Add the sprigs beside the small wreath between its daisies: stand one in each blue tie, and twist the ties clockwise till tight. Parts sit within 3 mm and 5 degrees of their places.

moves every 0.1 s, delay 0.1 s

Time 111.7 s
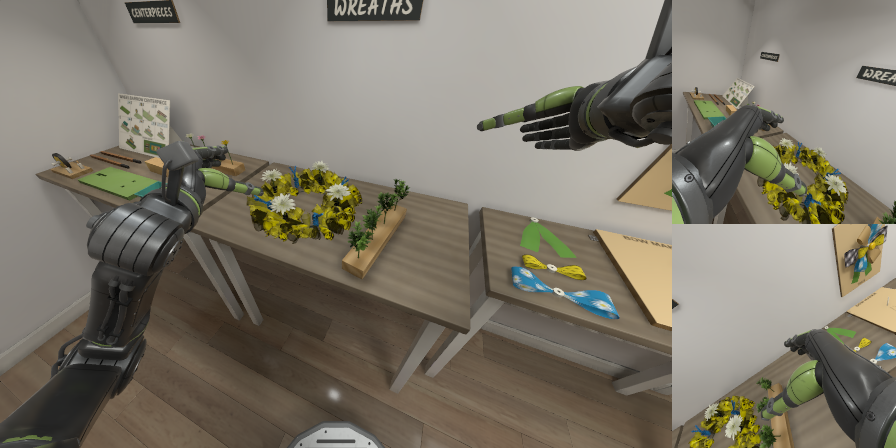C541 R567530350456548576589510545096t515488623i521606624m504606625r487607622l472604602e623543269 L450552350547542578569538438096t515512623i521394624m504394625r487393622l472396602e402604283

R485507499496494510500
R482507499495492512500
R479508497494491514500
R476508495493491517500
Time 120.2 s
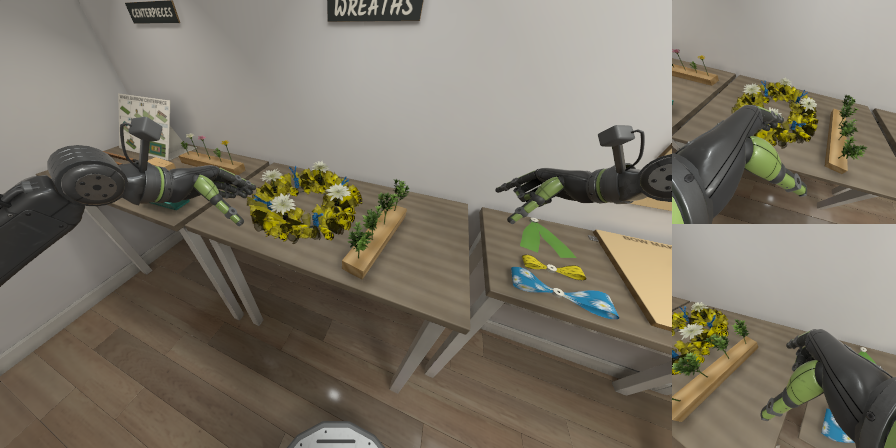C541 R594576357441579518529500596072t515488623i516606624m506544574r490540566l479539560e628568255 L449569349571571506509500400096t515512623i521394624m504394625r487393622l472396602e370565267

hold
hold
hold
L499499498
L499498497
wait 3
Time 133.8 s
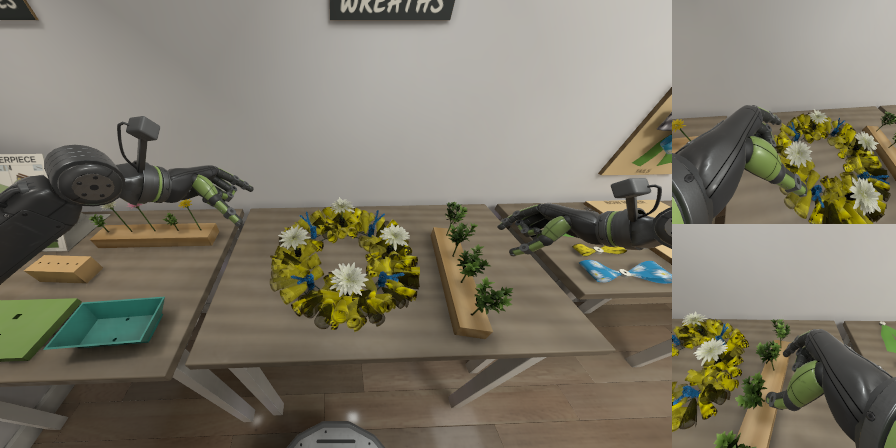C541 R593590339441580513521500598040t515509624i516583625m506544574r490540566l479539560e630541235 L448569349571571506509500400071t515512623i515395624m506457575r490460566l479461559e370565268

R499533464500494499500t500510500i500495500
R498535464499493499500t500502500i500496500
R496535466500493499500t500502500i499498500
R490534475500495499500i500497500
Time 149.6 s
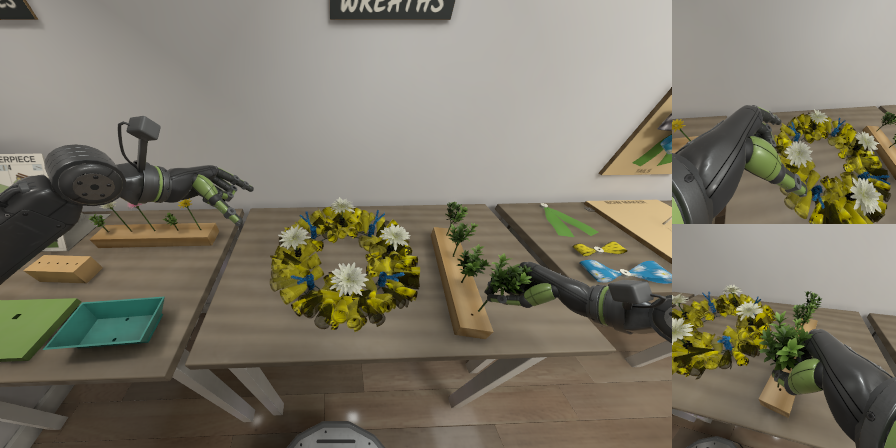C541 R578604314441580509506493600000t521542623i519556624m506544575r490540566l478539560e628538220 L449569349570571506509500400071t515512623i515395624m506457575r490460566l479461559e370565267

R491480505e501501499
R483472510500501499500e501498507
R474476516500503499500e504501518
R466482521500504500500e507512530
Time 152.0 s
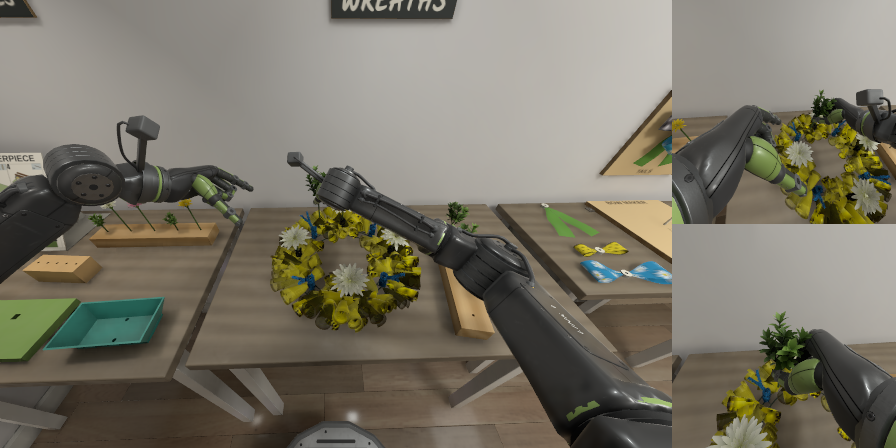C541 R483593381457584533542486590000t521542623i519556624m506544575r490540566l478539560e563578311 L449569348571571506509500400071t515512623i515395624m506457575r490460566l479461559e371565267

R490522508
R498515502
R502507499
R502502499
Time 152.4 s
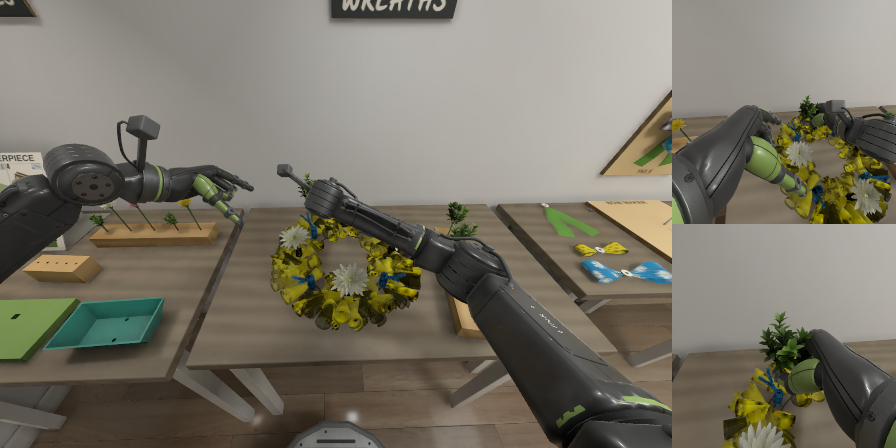C541 R479601384458584534543486589000t521542623i519556624m506544575r490540566l478539560e556579311 L449569348571571506509500400071t515512623i515395624m506457575r490460566l479461559e371565267

hold
hold
hold
hold
hold
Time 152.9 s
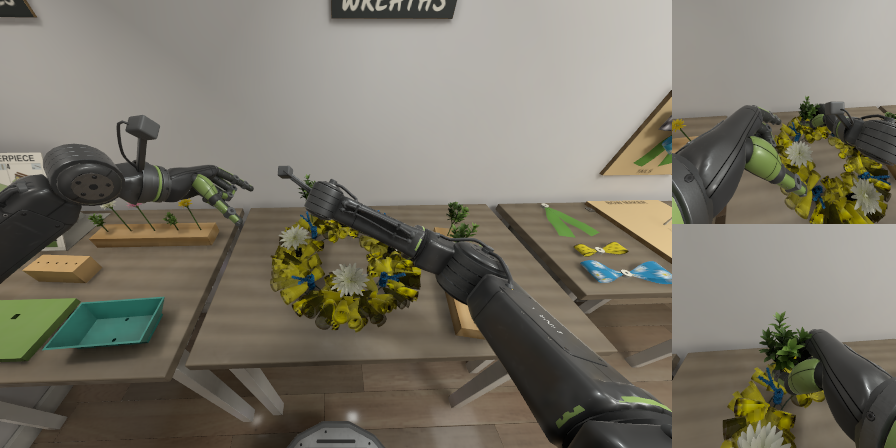C541 R479601384458584534543486589000t521542623i519556624m506544575r490540566l478539560e556580311 L449569348571571506509500400071t515512623i515395624m506457575r490460566l479461559e371565267

hold
R502498499
R503498498
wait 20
R501500499
R502501498501500500500
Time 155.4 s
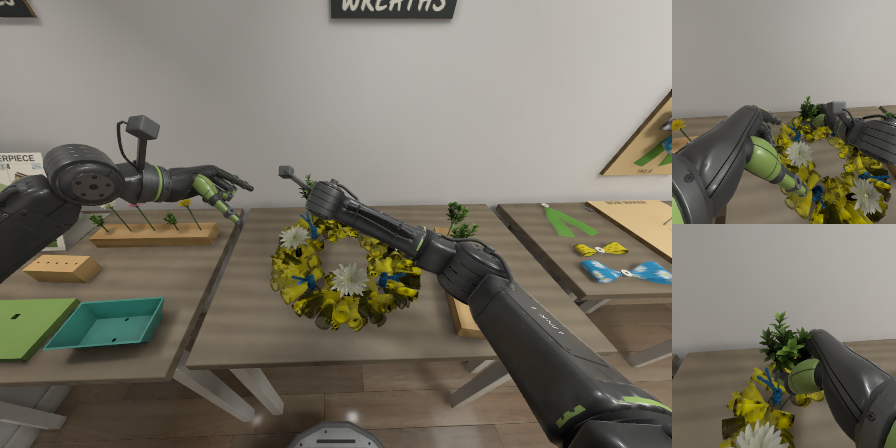C541 R479601384458584534543486589000t521542623i519556624m506544575r490540566l478539560e556580311 L449569348571571506509500400071t515512623i515395624m506457575r490460566l479461559e371565267

R502503498
R502504498501500500500
R502504499
R501504499
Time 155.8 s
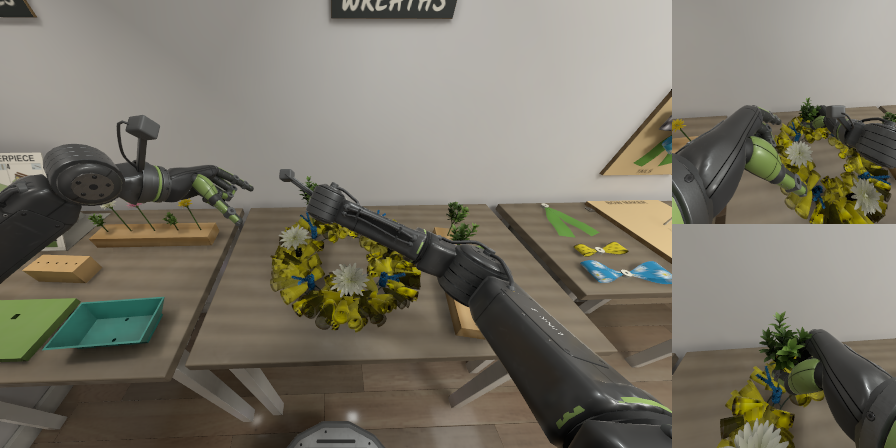C541 R479602384458584535543485589000t521542623i519556624m506544575r490540566l478539560e557581310 L449569348571571506509500400071t515512623i515395624m506457575r490460566l479461559e371565267

R501504499
R501505499
R501505499
R501504499
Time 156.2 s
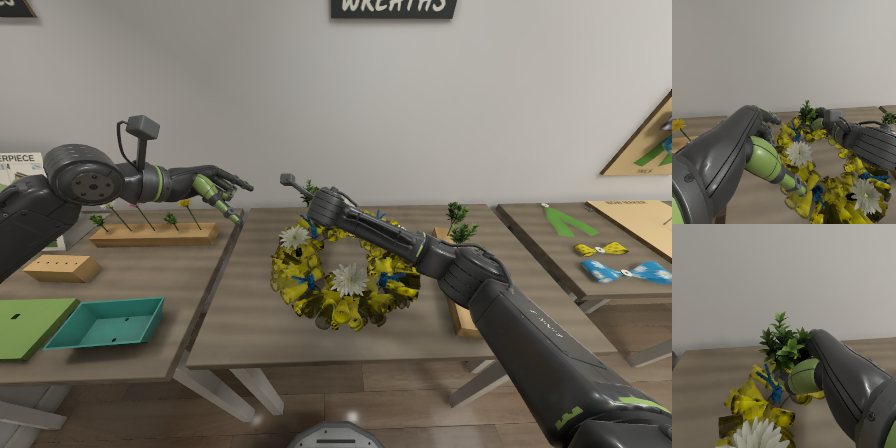C541 R479605384458584535543485589000t521542623i519556624m506544575r490540566l478539560e557582310 L449569348571571506509500400071t515512623i515395624m506457575r490460566l479461559e371565267

R501504499
R501504499
R501504499
R501504498
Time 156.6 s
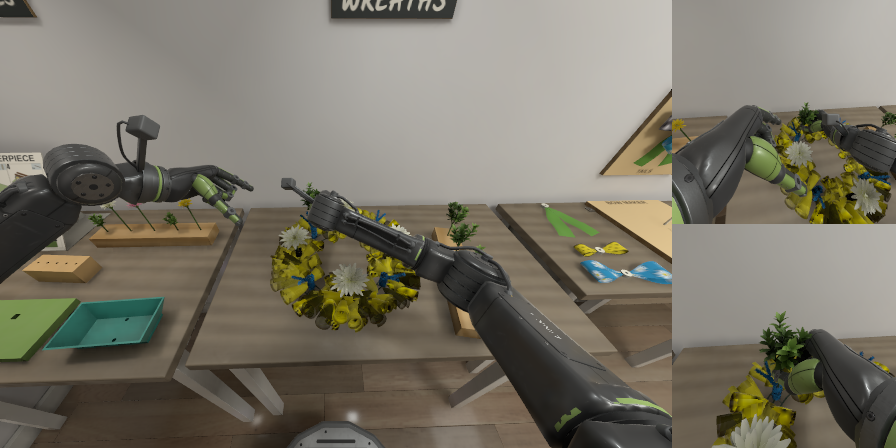C541 R479607384458584535543485589000t521542623i519556624m506544575r490540566l478539560e557584309 L449569348571571506509500400071t515512623i515395624m506457575r490460566l479461559e371565267

R501505498
R501505499
R501505499
R501504499
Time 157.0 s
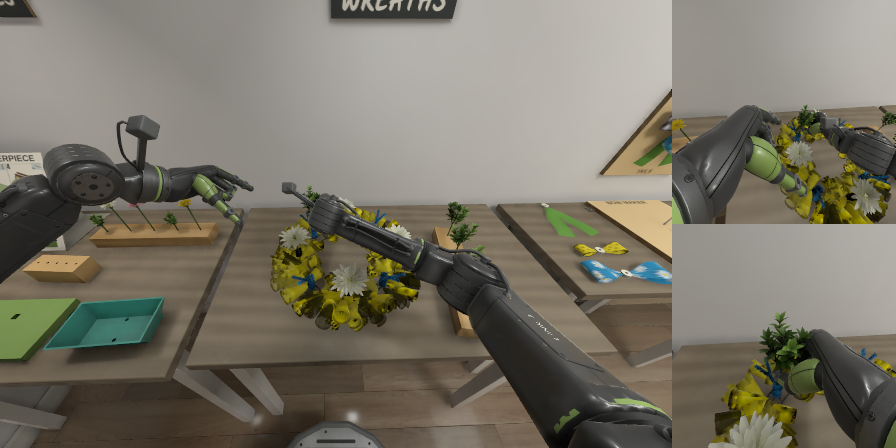C541 R479610384458584535543485589000t521542623i519556624m506544575r490540566l478539560e557585309 L449569348571571506509500400071t515512623i515395624m506457575r490460566l479461559e371565267

R501504499
R501504499
R501504499e499499500
R501504499e499499500
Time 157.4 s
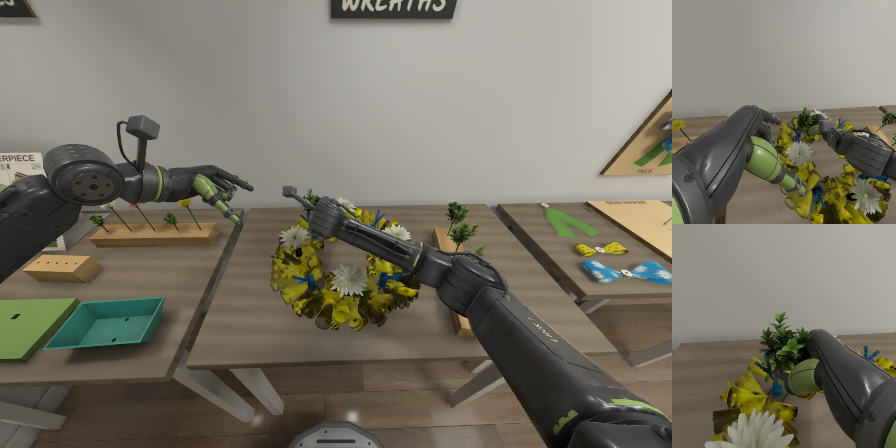C541 R479612384458584535543485589000t521542623i519556624m506544575r490540566l478539560e557586308 L449569348571571506509500400071t515512623i515395624m506457575r490460566l479461559e371565267

R502504500e499501500
R501505499
R501504499
R501503499
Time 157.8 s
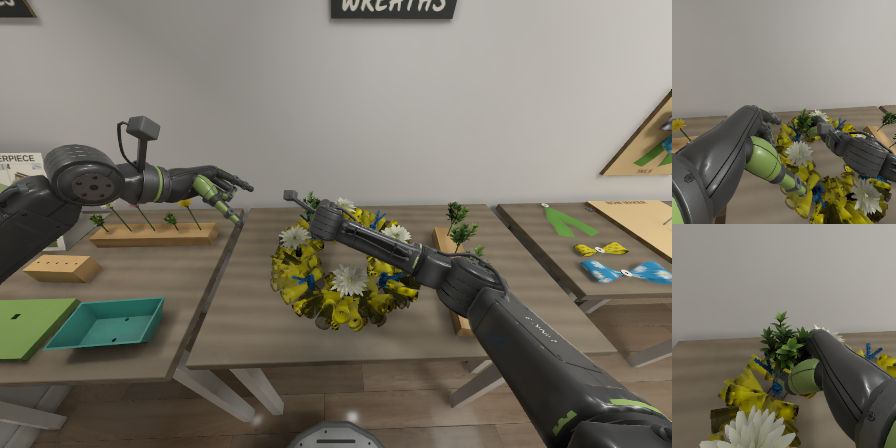C541 R479615384458584535543485589000t522542623i519556624m506544575r490540566l478539560e557587308 L449569348571571506509500400071t515512623i515395624m506457575r490460566l479461559e371565267

R501503499
R501498499
hold
hold
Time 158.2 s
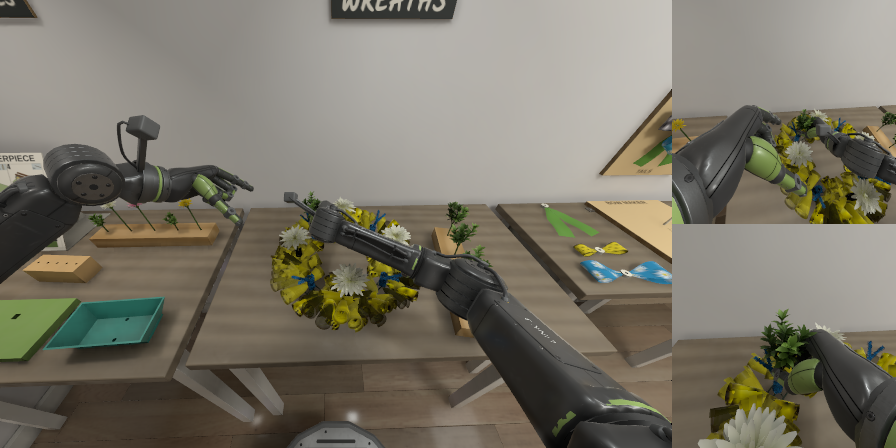C541 R479616384458584535543485589000t522543623i519555624m506544575r490540566l478539560e557587308 L449569348571571506509500400071t515512623i515395624m506457575r490460566l479461559e371565267

hold
hold
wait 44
R502498498t501502499i500498499
Rt500501500i500499500
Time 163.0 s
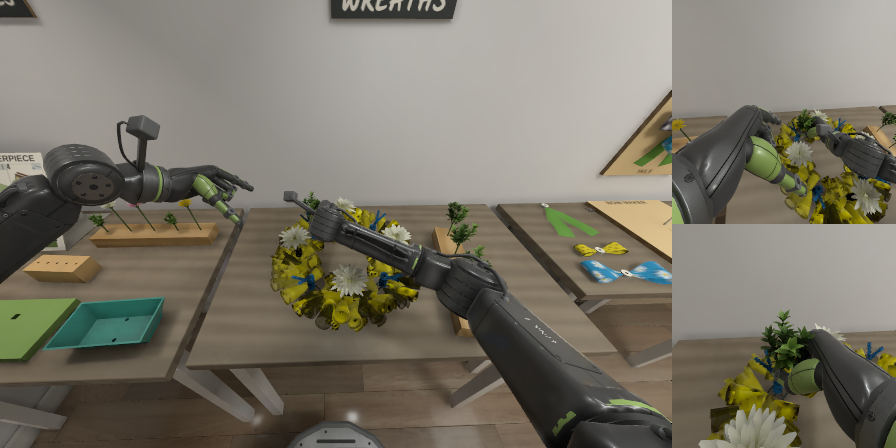C541 R479615384458584535543485589000t522543623i519555624m506544575r490540566l478539560e557587308 L449569348571571506509500400071t515512623i515395624m506457575r490460566l479461559e371565267

R503498498t500498500i500501500
R503497497t499496500i500504500
R505495495t499490500i500507500
R508492493t496483501i499515501
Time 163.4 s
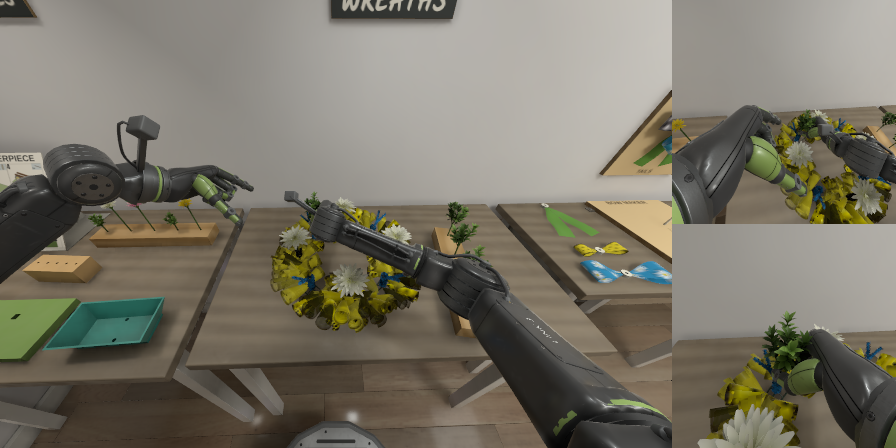C541 R480615384458584535543485589000t523541623i519557624m506544575r490540566l478539560e558587308 L449569348571571506509500400071t515512623i515395624m506457575r490460566l479461559e371565267

R515484488t495485501i498511501
R521475483t495490501i498507501
R520463483t496495501i498502501
R517454487499498501500e518481504
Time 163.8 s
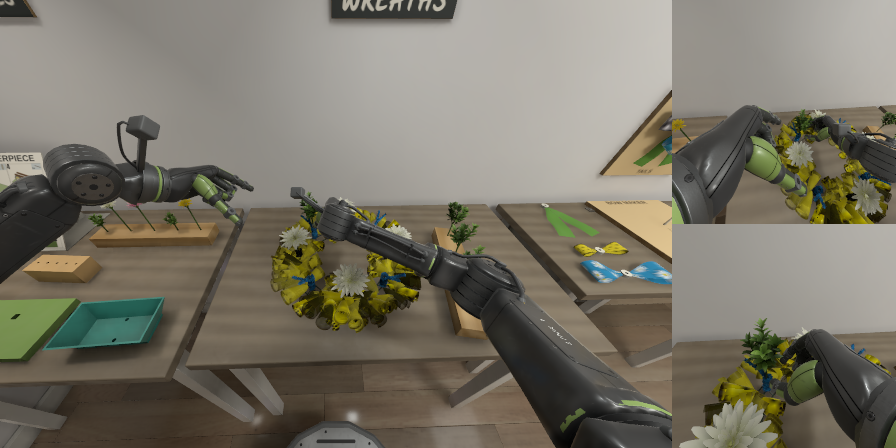C541 R486608379458584535543484589017t518525624i517570625m506544575r490540566l478539560e565586307 L449569348571571506509500400071t515512623i515395624m506457575r490460566l479461559e371565267

R518450490498497501500i499501500e518475505
R523453490498497501500e520476503
R532464486499497501500
R542476483499497501500
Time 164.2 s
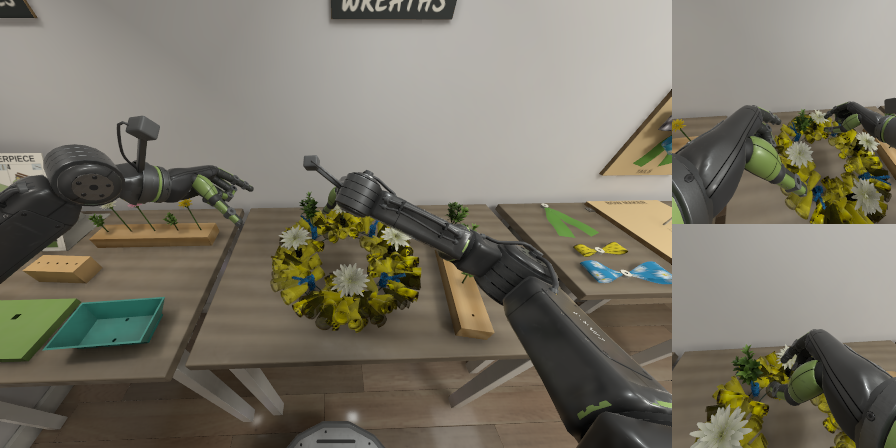C541 R494589374456584532541487590020t516522625i516571625m506543575r490540566l478539560e573577309 L449569348571570506509500400071t515512623i515395624m506457575r490460566l479461559e371565267

R548486481499498501500
R550494480498498501500
R550498480498497501500e547499471
R549499480499497502500e548496466
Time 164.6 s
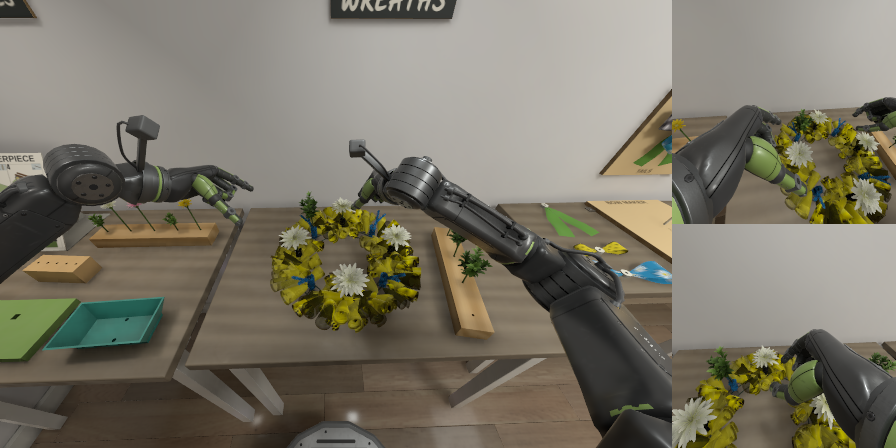C541 R514582367453583529538489592020t516522625i515572625m506543575r490540566l478539560e591576301 L449569348571571506509500400071t515512623i515395624m506457575r490460566l479461559e370565267

R549500479499497501500e545498462
R550500480498497501500e540495460
R550499480498497501500e539492455
R550499480499497501500e537486451
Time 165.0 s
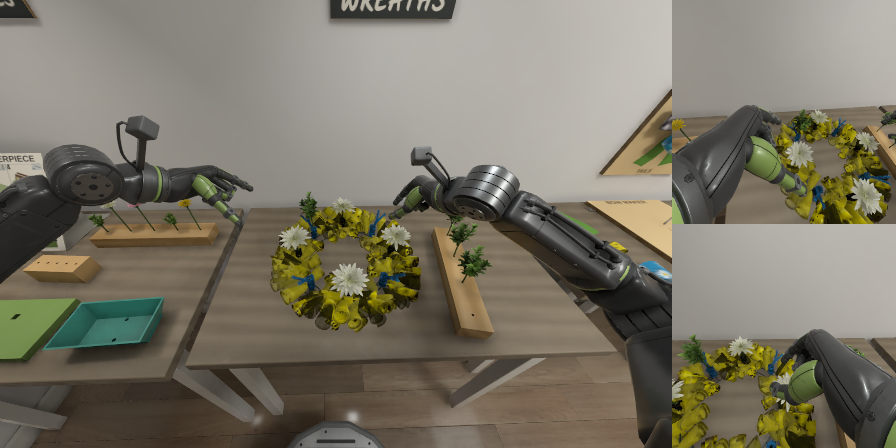C541 R535582358451583526534491594020t516522625i515572625m506543575r490540566l478539560e611575285 L449569348571571506509500400071t515512623i515395624m506457575r490460566l479461559e370565267

R549499480499498501500
R549499480498498501500
R550499480498497501500
R550499481499497501500
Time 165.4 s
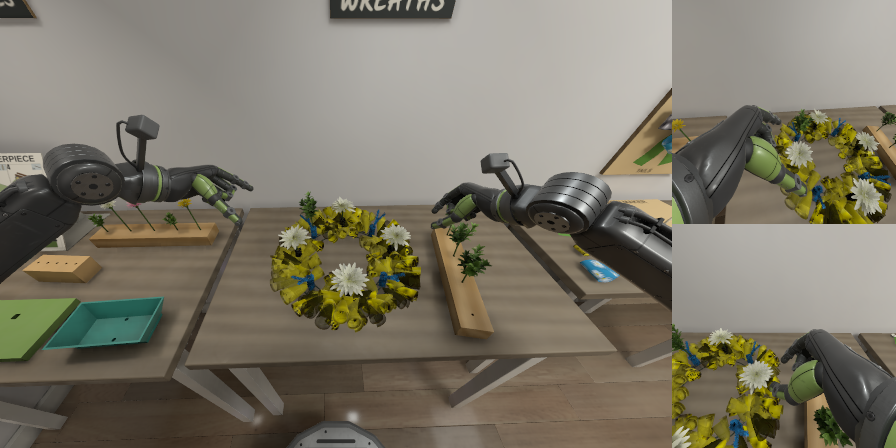C541 R557582350448583522530494595020t516522625i515572625m506543575r490540566l478539560e626567263 L449569348571571506509500400071t515512623i515395624m506457575r490460566l479461559e370565267

R549500481499497501500
R549502480498498501500
R547508481499498501500
R544516482499497501500
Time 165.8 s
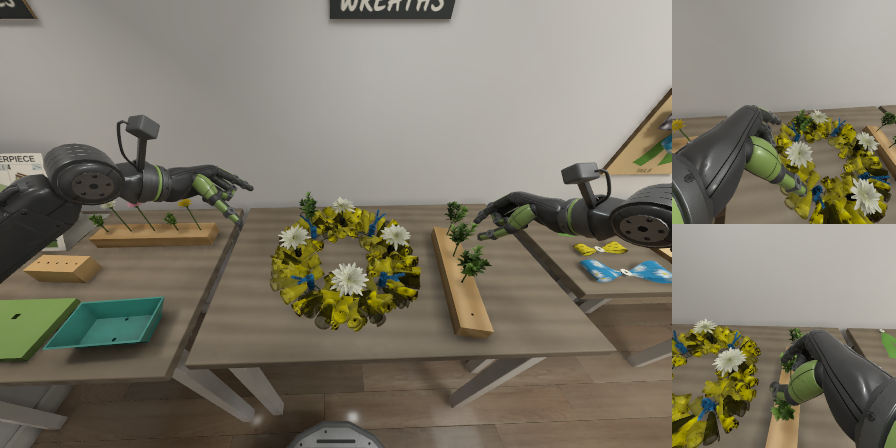C541 R578582341446582518526496596020t516522625i515572625m506543575r490540566l478539560e631553240 L449569349571571506509500400071t515512623i515395624m506457575r490460566l479461559e370565267

R536528486499497501500
R525540491499498501500
R513548495498498501500
R503550498498497501500
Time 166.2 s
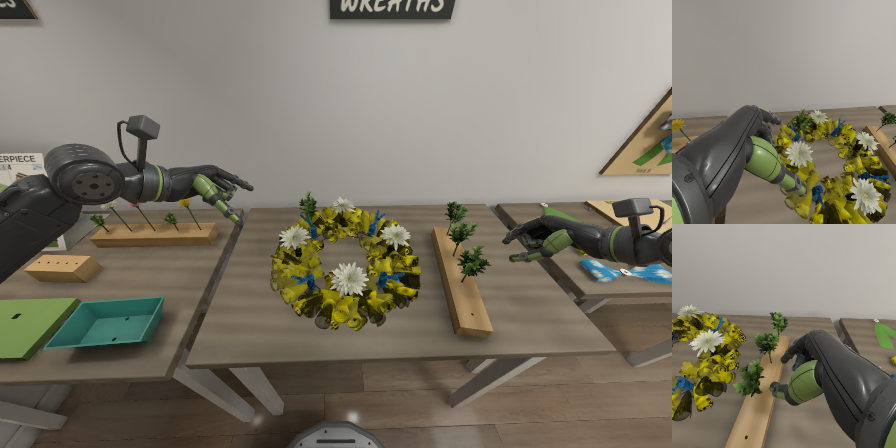C541 R594594336444581515523498597020t516522625i515572625m506543575r490540566l478539560e630545231 L449569349571571506509500400071t515512623i515395624m506457575r490460566l479461559e370565268

R493547501
R487539502500499500500
R487526501
R490514500
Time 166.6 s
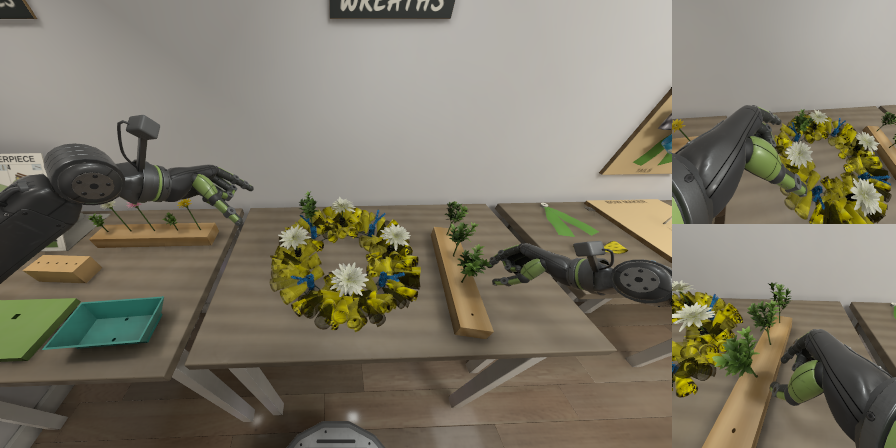C541 R592615335442581512520500598020t516522625i515572625m506544575r490540566l478539560e631551236 L448569349570571506509500400071t515512623i515395624m506457575r490460566l479461559e370565267

R494505500
R498501500
hold
hold
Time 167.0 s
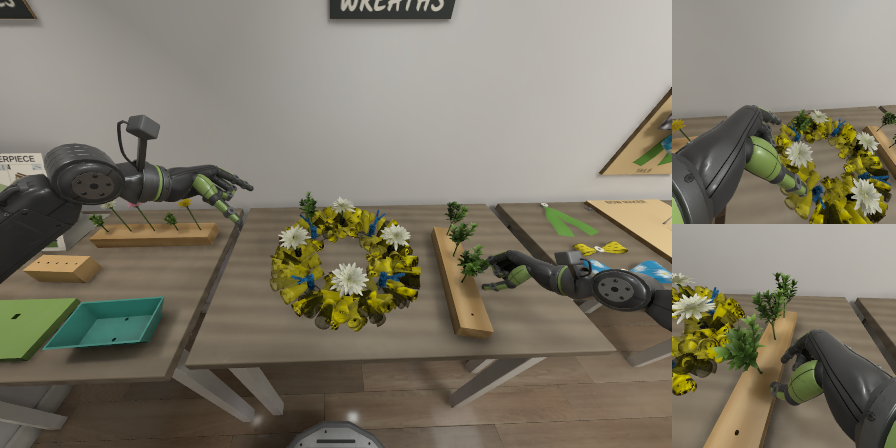C541 R590619336442581512520500598020t516522625i515572625m506543575r490540566l478539560e631553238 L449569349570571506509500400071t515512623i515395624m506457575r490460566l479461559e370565267

hold
hold
hold
R498498499
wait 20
R497499499t500502500
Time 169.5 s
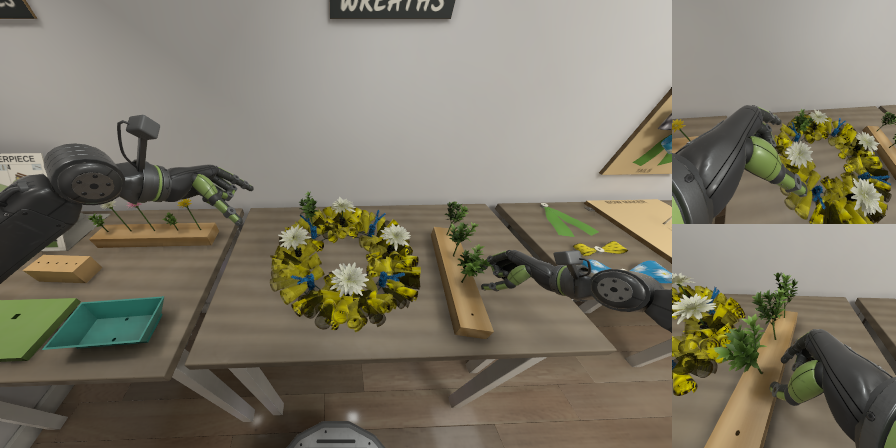C541 R590619336442581512520500598020t516522625i515572625m506543575r490540566l478539560e631553238 L449569349570571506509500400071t515512623i515395624m506457575r490460566l479461559e370565267

R487500500501500498500t500506500i500496500
R477500501502500496500
R476499502503500496500t499505500i499496500
R482499501502500497500t499504500i499495500
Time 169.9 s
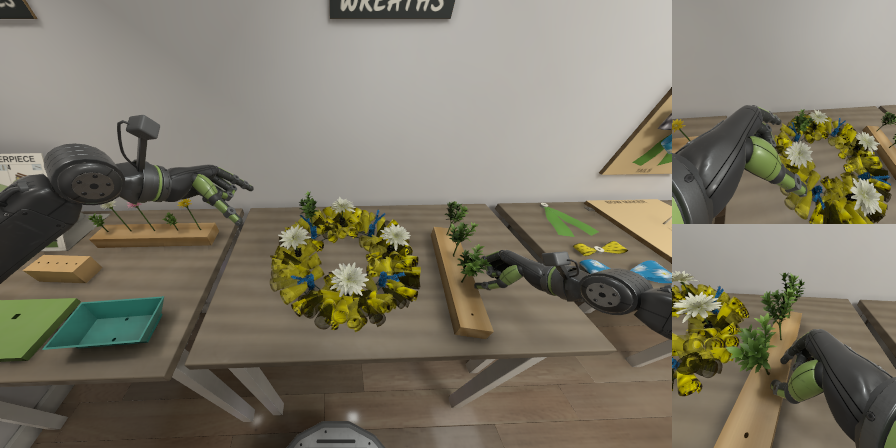C541 R584619336445582513520498598015t516526625i516569625m506543575r490540566l478539560e631554239 L448569349570571506509500400071t515512623i515395624m506457575r490460566l479461559e370565267

R490499500501500498500t500501500i500499500
Rt501505499i501495499m500500498r500501498l501500499
Rt500500499i500499500m500500499r500501500l501500500
Rt500504499i500495499r500500499l500500499
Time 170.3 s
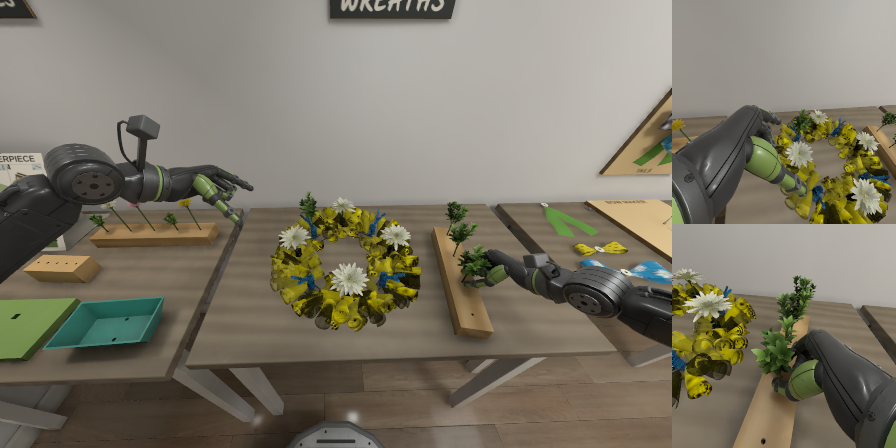C541 R580620337448584515520495598010t515530624i515566625m506543574r490540566l478539560e631556240 L449569349570571506509500400071t515512623i515395624m506457575r490460566l479461559e370565267

Rt500505499i500494499m500500497r500500497l500500497
Rr500500497
Rt500504499m500500497r500500497
Rt499495501i499504501m500500502r500500502l500500502
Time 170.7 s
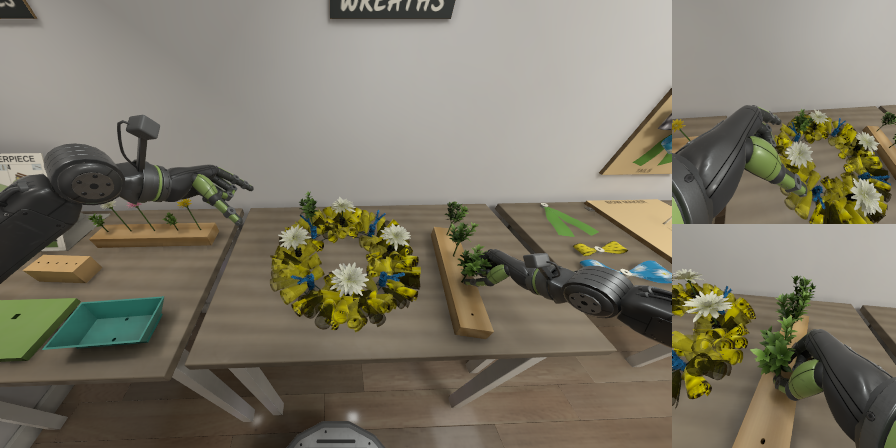C541 R580620337447584515520495598001t515535623i516559624m507543571r490540563l479539557e631556240 L449569349570571506509500400071t515512623i515395624m506457575r490460566l479461559e370565267

Rr500500502l500500502
hold
Rm500500502r500500502l500500501
hold
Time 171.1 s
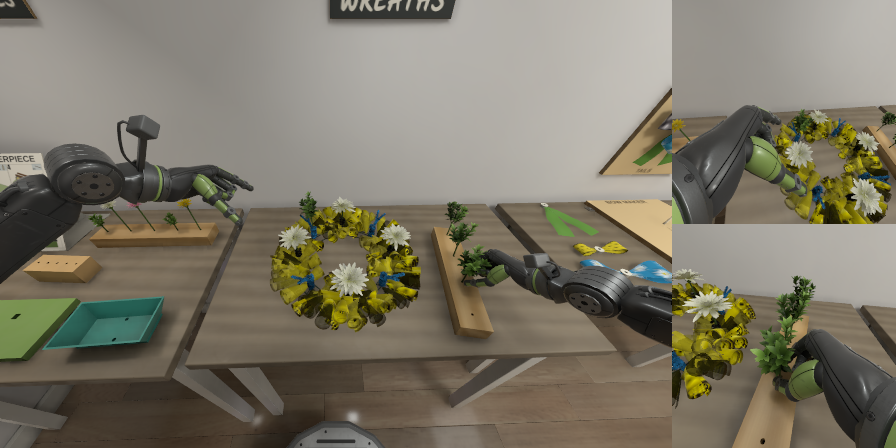C541 R580620337447584515520495598008t514530624i515563625m507543573r490540565l478539559e631556240 L449569349570571506509500400071t515512623i515395624m506457575r490460566l479461559e370565267

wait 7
Rt503502501i501496499
Rt503504500
Rt503504500
Rt503506499i501496499
Rt503506499
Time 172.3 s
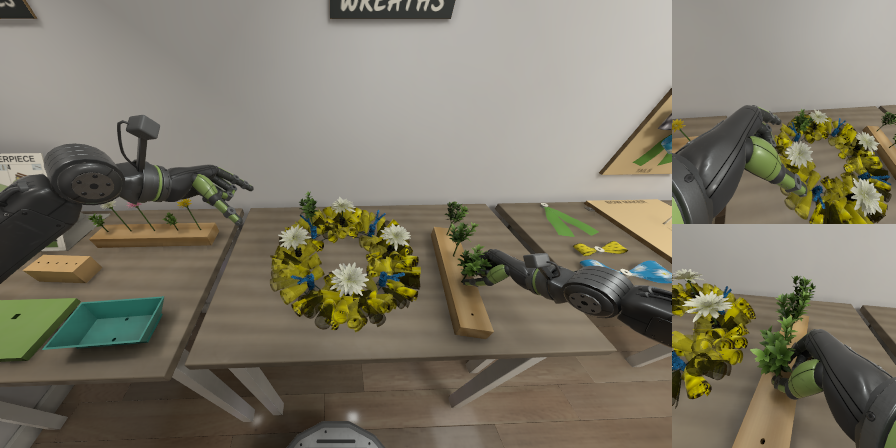C541 R580620337447584515520495598003t517533624i516560624m507543574r490540566l478539559e631556240 L449569349570571506509500400071t515512623i515395624m506457575r490460566l479461559e370565267

Rt503506499i501496499
Rt502505499i501496499
Rt502505499
Rt501506499i501496499
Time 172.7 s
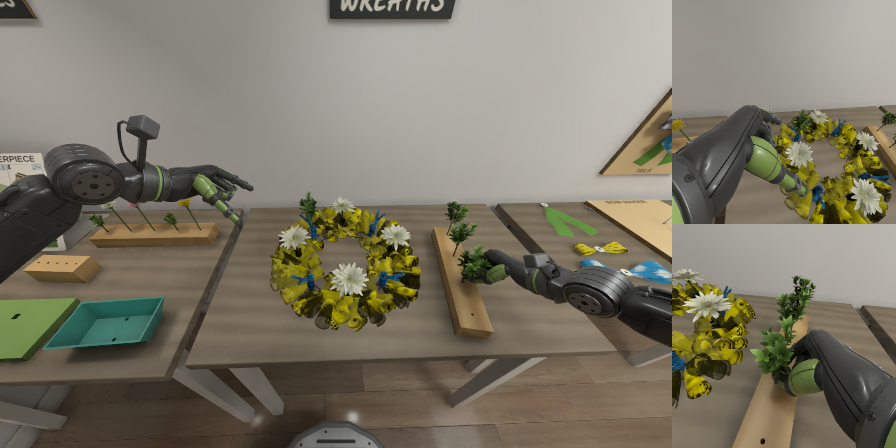C541 R580620337447584515520495598000t520539624i517556624m507543574r490540566l478539559e631556240 L449569349570571506509500400071t515512623i515395624m506457575r490460566l479461559e370565267

Rt501506498
hold
hold
hold
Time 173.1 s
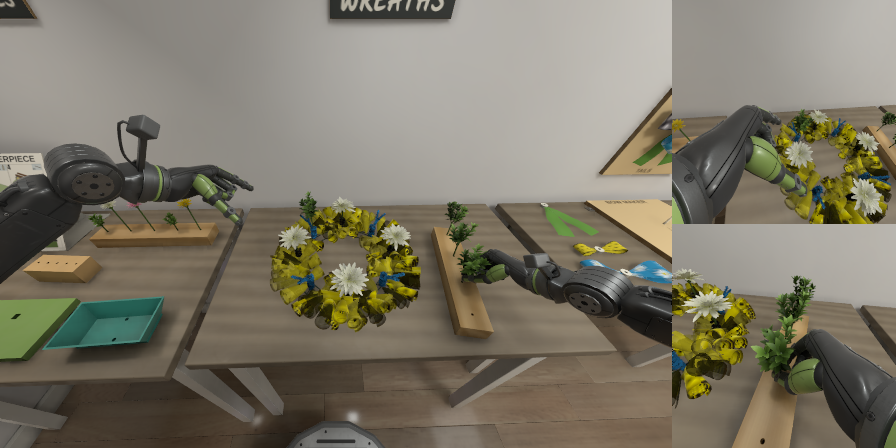C541 R580620337447584515520495598000t521541623i518556624m507543574r490540566l478539559e631556240 L449569349570571506509500400071t515512623i515395624m506457575r490460566l479461559e370565267

Ri501495498
hold
hold
hold
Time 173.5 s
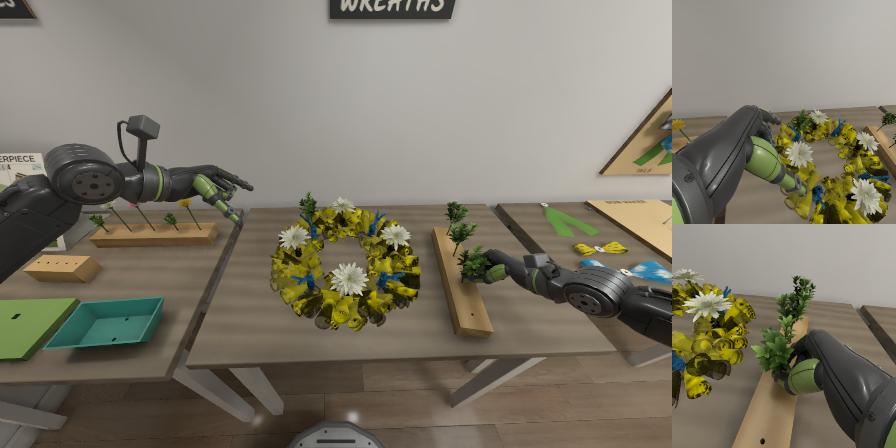C541 R580620337447584515520495598000t521541623i518556624m507543574r490540566l478539559e631556240 L449569349570571506509500400071t515512623i515395624m506457575r490460566l479461559e370565267

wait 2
R499493499
R498486498
R498476498
R498470497
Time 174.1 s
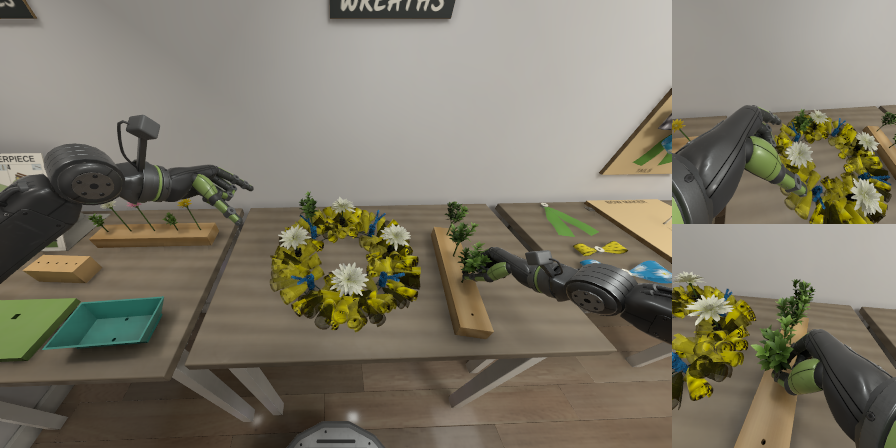C541 R580617337448584515520495598000t521541623i518556624m507543574r490540566l478539559e631555240 L448569349570571506509500400071t515512623i515395624m506457575r490460566l479461559e370565267

R498470497
R498476498
R498486499
hold
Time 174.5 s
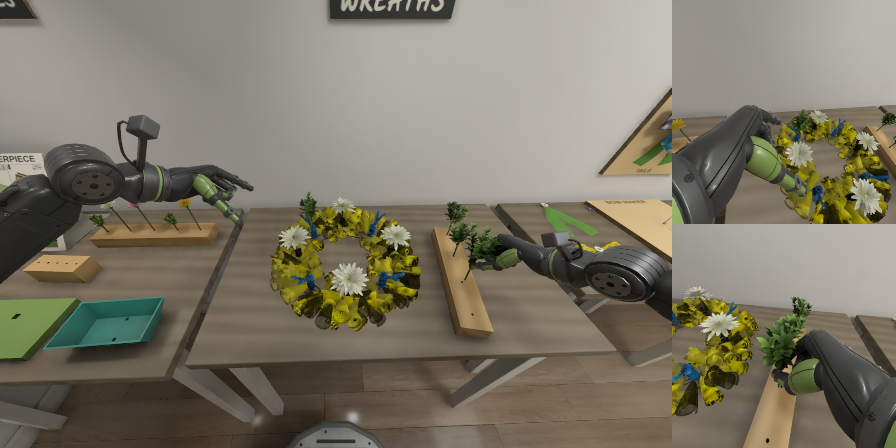C541 R579605336448584515520495598000t522541623i518556624m507543574r490540566l478539559e631551237 L449569349571571506509500400071t515512623i515395624m506457575r490460566l479461559e370565267

R500499499
R500499499
hold
hold
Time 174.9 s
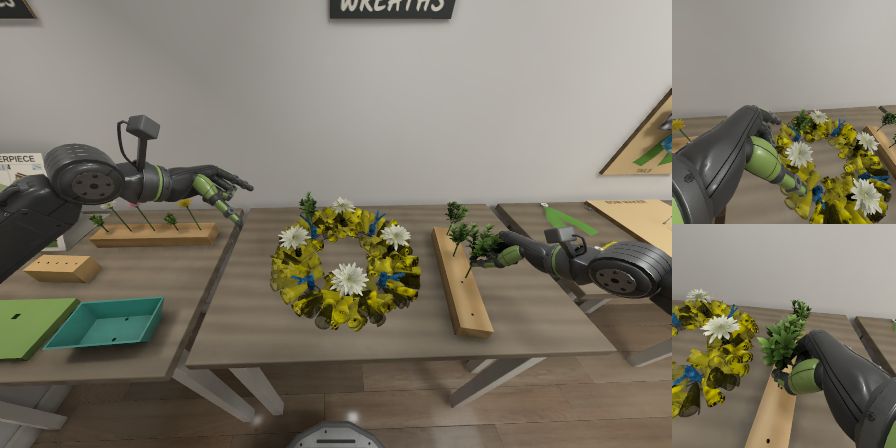C541 R579604336447584515520495598000t522541623i518556624m507543574r490540566l478539559e631551237 L449569349570571506509500400071t515512623i515395624m506457575r490460566l479461559e370565267

hold
hold
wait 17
R499481499501498500500
R497463500501496500500
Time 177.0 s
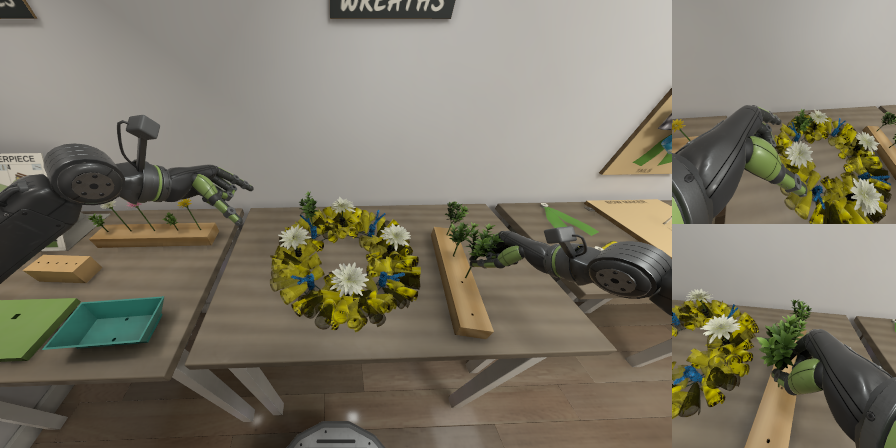C541 R579604336447584515520495598000t522541623i518556624m507543574r490540566l478539559e631551237 L449569349570571506509500400071t515512623i515395624m506457575r490460566l479461559e370565267

R488455500501491500500
R477457500501486501500
R463470501501484501500
R452484502501483500500
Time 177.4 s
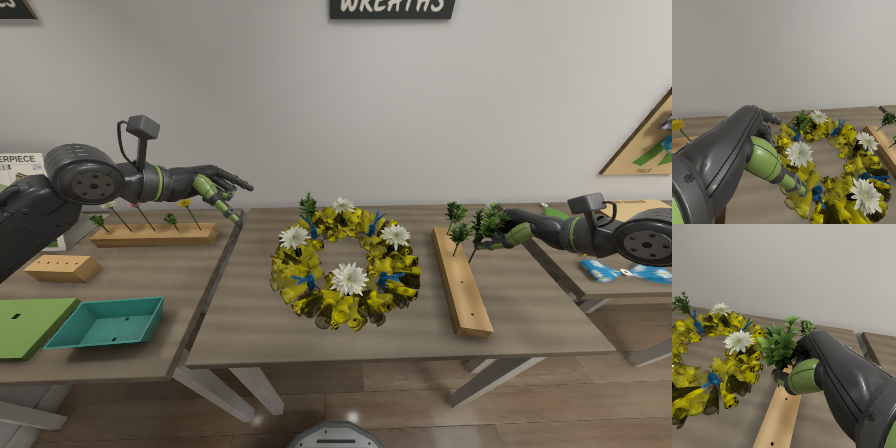C541 R574587337445583509507494600000t522541623i518556624m507543574r490540566l478539559e631552239 L449569349570571506509500400071t515512623i515395624m506457575r490460566l479461559e370565268

R447493502501483500500e494524541
R446497502501484501500
R445498502501484501500
R446499501501484501500
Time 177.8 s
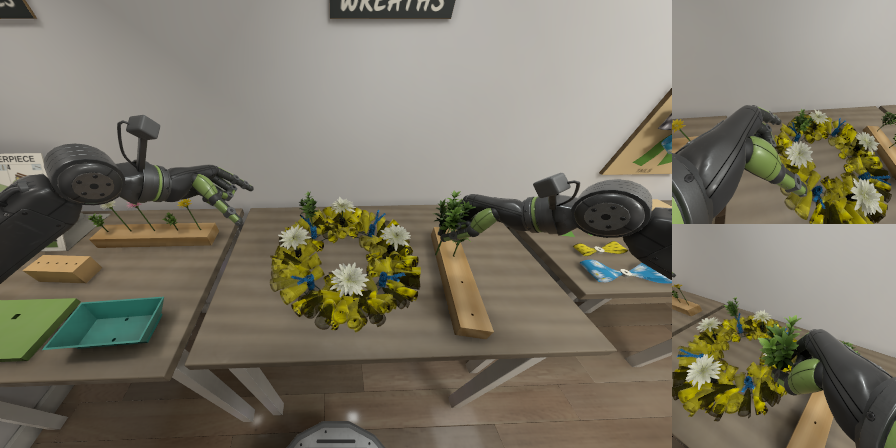C541 R551583337444583496482493598000t522541623i518556624m507543574r490540566l478539559e628563256 L449569349570571506509500400071t515512623i515395624m506457575r490460566l479461559e370565267

R446499501502484501500
R446499502502484501500
R446499502501484501500
R446499501501484501500
